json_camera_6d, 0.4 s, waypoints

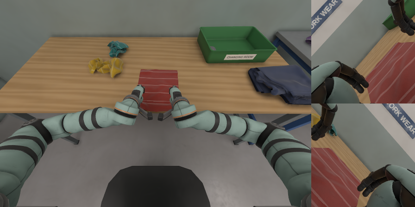R 77 -31 563, -1 14 99, -3 -99 14, 30, tips 13 18 104, 18 61 105, 3 61 105. L -67 -36 568, 5 15 99, -11 98 -14, 30, tips 13 -19 104, 18 -61 105, 3 -61 105. Base. Head 0 48. Camera 535, 0 -55 -84
{"right": {"position": [0.077, -0.031, 0.563], "rotation": [-0.999, 0.027, -0.016, -0.029, -0.990, 0.139], "gripper": 0.030, "thumb": [0.013, 0.018, 0.104], "index": [0.018, 0.061, 0.105], "middle": [0.003, 0.061, 0.105]}, "left": {"position": [-0.067, -0.036, 0.568], "rotation": [0.993, 0.103, -0.062, -0.111, 0.984, -0.142], "gripper": 0.030, "thumb": [0.013, -0.019, 0.104], "index": [0.018, -0.061, 0.105], "middle": [0.003, -0.061, 0.105]}, "base": [0.000, 0.000, 0.000], "head": [-0.001, 0.839]}

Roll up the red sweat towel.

{"right": {"position": [0.075, 0.018, 0.593], "rotation": [-0.999, 0.033, -0.020, -0.027, -0.963, -0.269], "gripper": 0.030, "thumb": [0.013, 0.018, 0.104], "index": [0.018, 0.061, 0.105], "middle": [0.004, 0.061, 0.105]}, "left": {"position": [-0.064, 0.014, 0.597], "rotation": [0.995, 0.080, -0.052, -0.063, 0.963, 0.264], "gripper": 0.030, "thumb": [0.012, -0.018, 0.104], "index": [0.018, -0.061, 0.105], "middle": [0.003, -0.060, 0.105]}, "base": [0.000, 0.000, 0.000], "head": [-0.002, 0.839]}
